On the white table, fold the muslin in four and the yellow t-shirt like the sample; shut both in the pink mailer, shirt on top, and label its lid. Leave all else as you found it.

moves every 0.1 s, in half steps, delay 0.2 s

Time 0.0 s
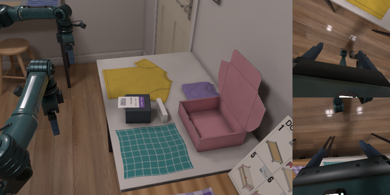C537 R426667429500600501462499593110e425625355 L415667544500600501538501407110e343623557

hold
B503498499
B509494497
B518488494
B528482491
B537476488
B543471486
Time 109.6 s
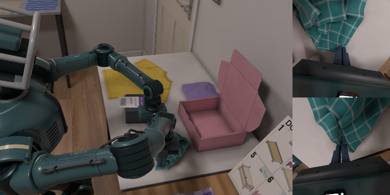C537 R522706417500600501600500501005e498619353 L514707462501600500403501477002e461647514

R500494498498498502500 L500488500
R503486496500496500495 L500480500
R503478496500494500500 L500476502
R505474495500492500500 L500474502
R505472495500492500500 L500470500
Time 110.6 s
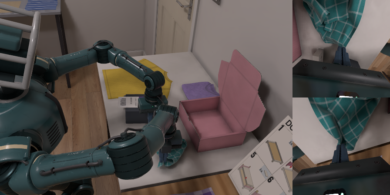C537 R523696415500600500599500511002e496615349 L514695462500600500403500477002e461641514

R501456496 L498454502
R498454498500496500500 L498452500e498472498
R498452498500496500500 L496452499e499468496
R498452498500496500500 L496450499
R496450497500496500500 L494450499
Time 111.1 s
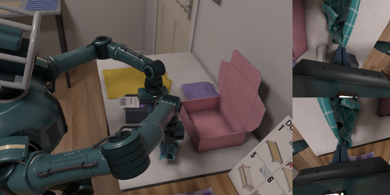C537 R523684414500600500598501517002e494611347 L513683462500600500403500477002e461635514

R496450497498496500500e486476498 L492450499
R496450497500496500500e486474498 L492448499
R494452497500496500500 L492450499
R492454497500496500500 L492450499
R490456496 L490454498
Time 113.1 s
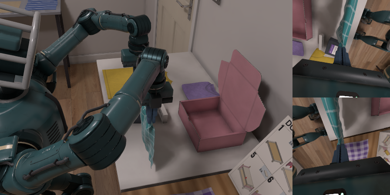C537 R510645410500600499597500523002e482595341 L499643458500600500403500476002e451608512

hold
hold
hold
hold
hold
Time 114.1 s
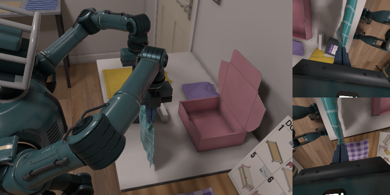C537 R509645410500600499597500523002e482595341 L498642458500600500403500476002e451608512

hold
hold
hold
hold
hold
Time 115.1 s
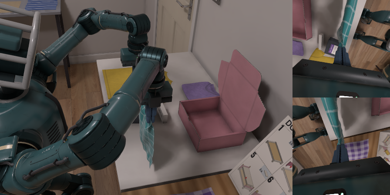C537 R509645410500600499597500523002e482595341 L498642458500600500403500476002e451608512

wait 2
R494500497 L494500499500502500500
R490500496 L488500498
R487500496 L484500497
R487500496 L484502497
R487502494 L485502495
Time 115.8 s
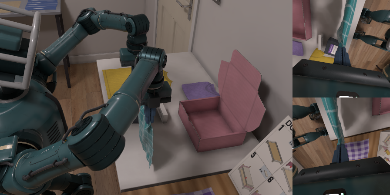C537 R508645409500600499597500523002e482595340 L497642458500600500403500477002e450608513

R487502494 L484502497
R485504495 L486504498
R487504496 L486506498502500500500
R490506496 L488508498
R492508497502500500500 L490510498
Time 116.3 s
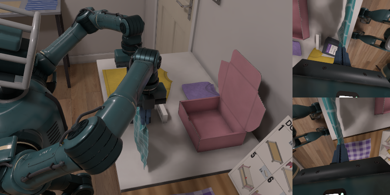C537 R505645408500600499597500523002e481595338 L493643457500600500403500477002e449608514

R496510497 L496512499
R498512498 L498512500
R502516498e500498500 L502516502
R502520500 L502520502
R504522501 L504522503
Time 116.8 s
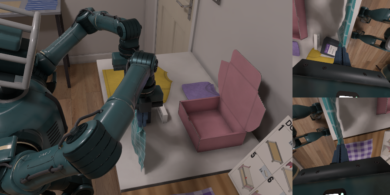C537 R503647408500600500597500523002e481595336 L491646457500600500403500477002e449609515

R506522501 L508522503
R512518502 L512518504
R514518502 L513518504
R518518503 L515520505
R520520503 L519522505e504506499
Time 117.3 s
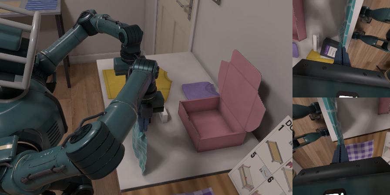C537 R504653408500600500597500523002e482596337 L493651457500600500403500477002e450611516

R522522504 L521522506
R524526504 L523522506
R527528507 L527526507
R527526507 L527528507
R529528507 L529528507
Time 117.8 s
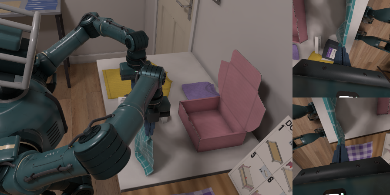C537 R510659409500600500597500523002e486600339 L499657459500600500403500477002e453615515

R531528507 L531528507
R531528507 L531528509
R530528505e510510516 L529528509
R528526505 L527526507
R525524506 L525524506
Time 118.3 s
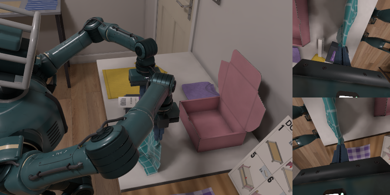C537 R517666411499600500597500522002e489604342 L506664460499600500403499477002e455618514

R526524504 L525524506
R524522504 L523524506e507506493
R521522506498498500500 L521522506
R521520506 L521518506
R521520506 L521520506
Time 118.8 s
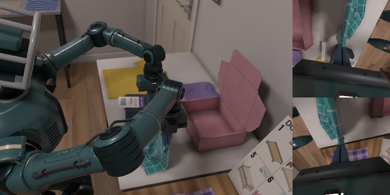C537 R524673413499600500597501522002e492607346 L513671462499600501403500477002e458622512

R520520503 L519520505
R518518503 L517518505
R517516505 L517516505
R518514503 L515516505
R514516502 L514514502
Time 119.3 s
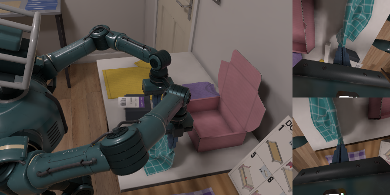C537 R530678414499600500597501523002e495611350 L518676463499600501403500477002e461624510

R514514502 L514514502
R512512502 L513512504
R512510502 L512510504
R510510502 L508508503
L504506501
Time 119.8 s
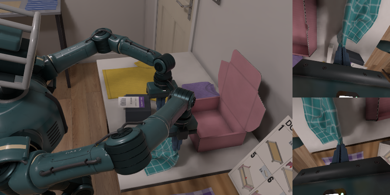C537 R534682415500600500597501523002e496614352 L523680464500600501403500478002e463627508

hold
hold
L500500502498500500500
hold
L500500500500500500500
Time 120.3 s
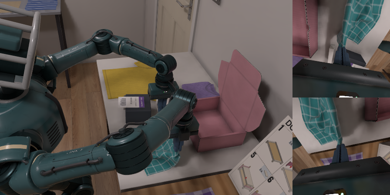C537 R535683415500600500597500523002e497615353 L523681464500600501403500478002e463628508

hold
hold
hold
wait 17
R498492500 L498492500
R494482499 L494482499
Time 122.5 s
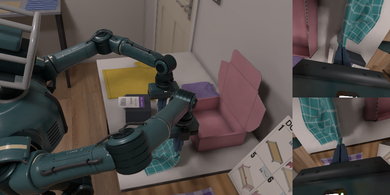C537 R535683415500600500597500523002e497615353 L523681464500600500403500478002e463628508

R492476499 L490476498
R490476496 L490474498
R490476496 L490474498e494480501
R488472498 L490472498
R486470498 L486472498
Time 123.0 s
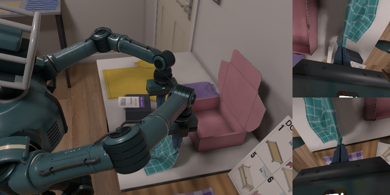C537 R533678415500600500597500523002e496613352 L522676464500600500403500478002e462626509

R487470496500500500500 L484470497
R485470495 L484470497
R483470495 L484468497
R481470495500500500500e486478489 L480468497
R479468494 L479468494
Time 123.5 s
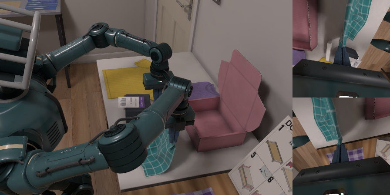C537 R529670414500600500597500523002e493609349 L518668463500600500403500477002e460621509

R477468494 L477468494
R477470494500500500500 L477470494
R475470494 L475472494
R473472493 L472470495
R471472493 L470472495e483476505
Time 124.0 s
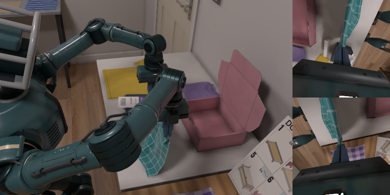C537 R523662413500600500597500523002e490604346 L512660462500600500403500477002e458618511

R469474491 L469474493e483478505
R467474490 L467474492
R465476490 L465476492
R461476489 L461476491
R457478489 L457476491
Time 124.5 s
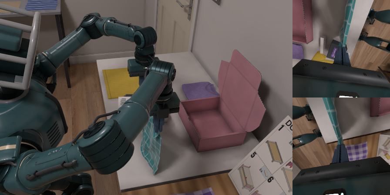C537 R515654411500600500597499523002e486600342 L504652460500600500403500477002e454613513

R453478488e479480480 L453478490
R453480488e477480480 L451480490
R451484488 L451482490
R451490488 L451488488
R453494488 L451494488
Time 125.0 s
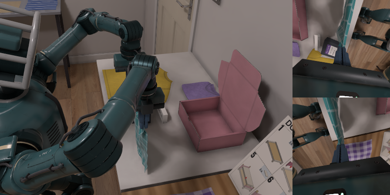C537 R503649408501600500597499523002e481595337 L491647457500600500403500477002e449609515

R452500486 L451500490502500500500
R449508487 L449508489e482490509
R445516487 L445514487e482492511
R447520487 L447520487e484496511
R450524485 L449526489
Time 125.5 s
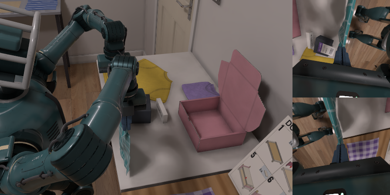C537 R490649405501600500597499523002e477593331 L478647454500600500403501477002e445607518

R457528489 L457530491
R465530490e493498491 L465530492
R477532494e497498495 L476530496
R487534496e502502498 L486532498
R492538497 L492538499
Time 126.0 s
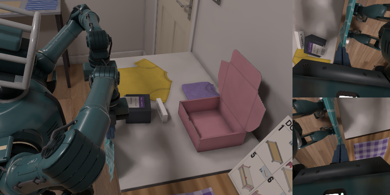C537 R478656402501600500597499523002e474593328 L466654451500600500403500477002e442608521

R496542497 L494542499
R496544499500500500500 L496546499
R496546497 L496546499
R498548498 L498546500
R498548500 L498548502
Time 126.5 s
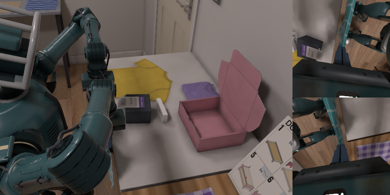C537 R476666401500600500597500523002e476595328 L464664450500600500403500477002e443611522

R500546500e510504512 L498546502e506514503
R500542498 L500542502e506510501
R500538498 L502538500
R502536498 L502536500
R506534501 L506534503
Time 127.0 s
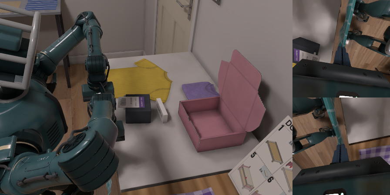C537 R475678401500600501597500523002e480597331 L464676450500600500403500477002e445615523

R510530502 L508530503
R512528502 L510528504
R514528500 L512526504
R514526502 L513526504
R514524502 L513524504
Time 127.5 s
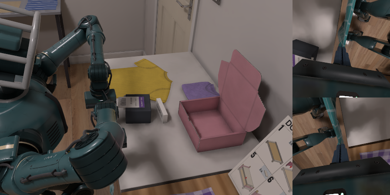C537 R477686402500600500597500523002e483600334 L465684451500600500403500477002e448620523

R514520500 L513522504
R512518500 L512518504
R508512501 L508510503
hold
hold
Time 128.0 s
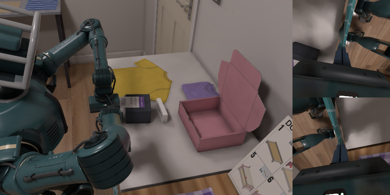C537 R480691403500600501597500523002e487603336 L469689452500600500403500477002e450623523

L502502500
hold
hold
hold
hold
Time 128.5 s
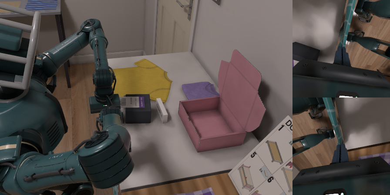C537 R480692403500600501597500523002e487603336 L469689451500600500403500477002e450623523

hold
hold
hold
R508504499 L506504503
R514508502 L513508504
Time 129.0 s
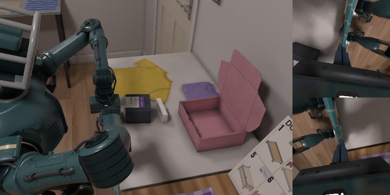C537 R480692403500600501597500523002e487603336 L469689451500600500403500477002e450623523

R518510503 L517510505
R520510503 L519510507
R522510504 L521512508
R526510504 L523512506500498500500
R527512507 L527512507
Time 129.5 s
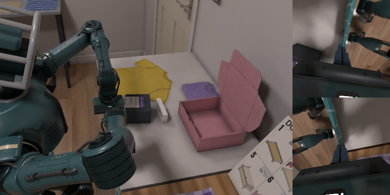C537 R484693403500600501597500523002e488604337 L472691452500600500403500478002e450625523

R529512507e506504513 L529512507e505502497
R529510507 L529512509
R531508507 L531510509
R534508506 L533508508
R535508506498500500500 L535508508
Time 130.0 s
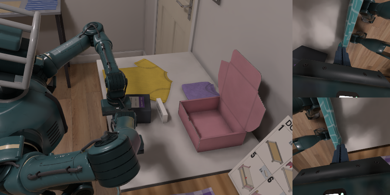C537 R492696406500600501597500523002e490607339 L480695454500600500403500477002e452627522

R537508508 L535506510
R537506508 L537506510
R539506509 L539506511
R539506509 L541506511
R541506511 L543506511
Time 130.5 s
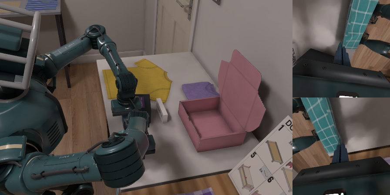C537 R501698407500600500597500523002e492610341 L489696456500600500403500477002e454629521

R543504511 L543506511e510500489
R543504509 L543504511
R543502509 L543504511
R541504509 L543504511
R541504511 L541504511
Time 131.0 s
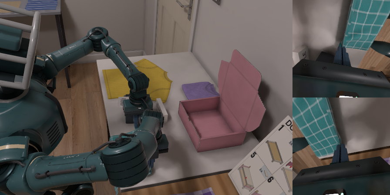C537 R513699410500600500597500523002e495614344 L502698459500600500403500477002e457631518

R543504511e505506519 L541504511
R543504509 L541504511
R541502509 L543504511
R541504509 L541504511
R539504511 L539504511
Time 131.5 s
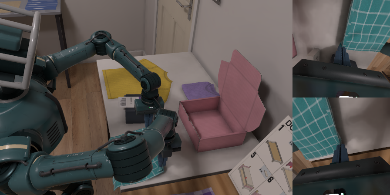C537 R523700413500600500597500523002e497617348 L512699462500600500403500477002e460632515

R539502511 L539504509
R537502508 L537502508e514500480
R535502508 L535502508
R533502508 L535502510
R533502510500498498500 L533504510
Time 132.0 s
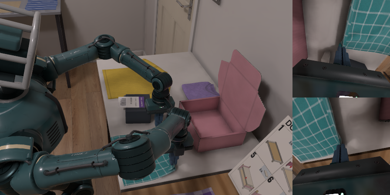C537 R534701415500600500597501523002e499621353 L522699464500600501403500477002e464634510

R531502507 L531504509
R531500507 L529502507
R529502507 L527500507
R525502506 L525502506
R523500506 L523502506
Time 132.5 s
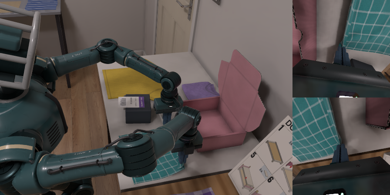C537 R543702417500600500597500523002e501626359 L531700467500600501403500477002e467637504

R521500506 L521502506
R519500505 L519500505
R515500505 L517500505
R510502502 L510500502500500500500
hold
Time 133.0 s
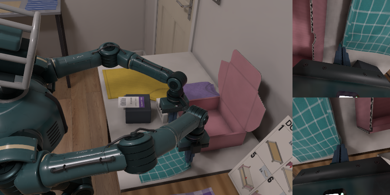C537 R549702419500600500597500523002e501629364 L537700468500600501403500477002e470638499

hold
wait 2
R496496499 L496496499
R494492497 L494494497
R492490497 L490490496
R490492496 L489488494498498500500
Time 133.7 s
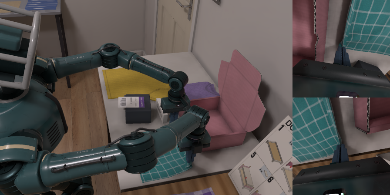C537 R549702419500600500597500523002e501629364 L537700468500600501403500477002e470638499

R490490496500498500500 L489486494
R491488494 L489488494e495486507
R489488494 L487486494500498500500e495484507
R487488494500498502500 L485486493e495484507
R487486494 L483484493e494490509
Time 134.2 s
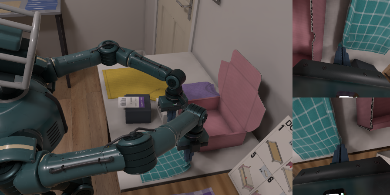C537 R546699418501600500597499524002e501626361 L534697466500600500403500476002e468636502

R487484494500498500500 L483484493500498500500e494490509
R485484493500498500500 L481482491
R483484493 L481482491500498500500
R483482493500498500500 L481478491500498502500
R483480491 L479478490500498502500
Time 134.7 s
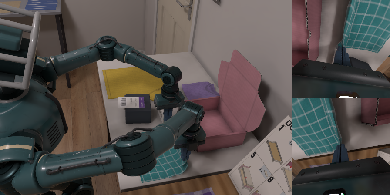C537 R543695416500600500597500526002e500623357 L530693464500600500403500474002e466633504

R483478491500496502500 L479476490500498500500
R483478491e492478488 L477476492500498500500
R483482491 L477480492
R483484491500498500500 L477484490500498500500
R481492491 L477490490500496500500
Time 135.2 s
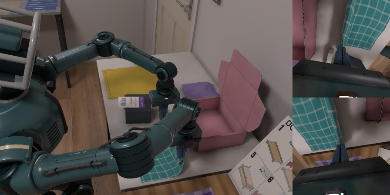C537 R538690414500600500596500528002e498618353 L524687462500600500404500472002e464629507

R481498493500498500500 L477498492
R481506493498498500500 L477508492
R481512493 L477516492
R481518493500498500500 L477522492500498500500
R481520493 L477524494e495500507
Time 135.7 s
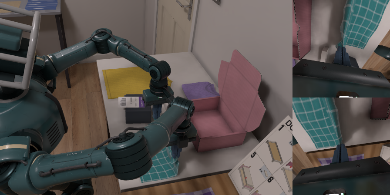C537 R533688412500600500596500530002e497615349 L518685460500600500405500470002e462628510

R481522493 L479524494
R481520493500498500500 L479522492
R483520495 L479522492500498502500
R483518495 L481520495
R485516493 L483518495
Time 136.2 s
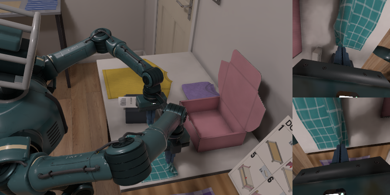C537 R528693410500600500595500531002e496616346 L512691458500600499405500469002e461629512

R487514494 L485518493
R487514494 L485516493
R487514496 L485516495
R487514496 L487516496
R488512496 L487514496
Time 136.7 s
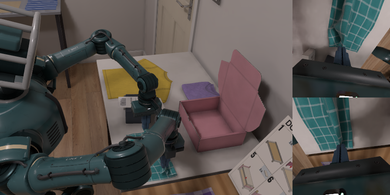C537 R524698409500600500595500531002e496617344 L507697456500600499405500468002e460631514

R490512496 L488514496
R492510497 L490512498
R492510497 L492510499
R492508497 L492508499
L494506499
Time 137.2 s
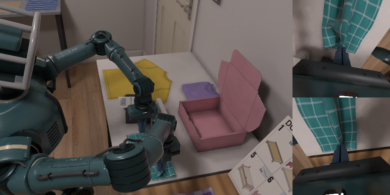C537 R521701408500600500595500531002e496617343 L504700455500600499405499469002e460632514

hold
hold
hold
R496502497 L496502499
R492506497 L492506497502500498500
R490508496 L490510496
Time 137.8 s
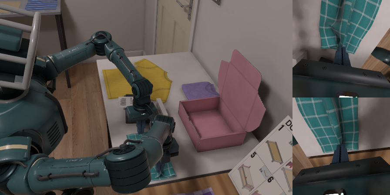C537 R520702408500600500595500531002e496618343 L503702455500600499405499469002e460633514

R488510496 L488510496
R487510496 L487512496
R487510494e498494498 L487512496
R489508494 L488510496
R492506497 L492506499
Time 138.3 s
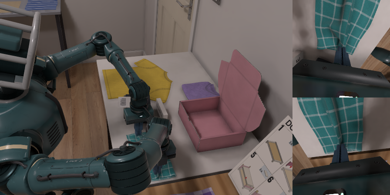C537 R517704407500600500595500531002e496618342 L500704454501600500405501469002e460633515

R496504499 L496504499
R498502500 L498502500
hold
hold
hold
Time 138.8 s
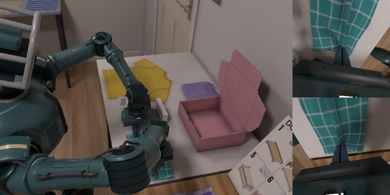C537 R516705406500600500595500531002e496617342 L498706453500600500405500469002e460634515

hold
R500502500 L500502502
R500504500
L500504500
R500502498
R500502498 L500502500
hold
R500502500
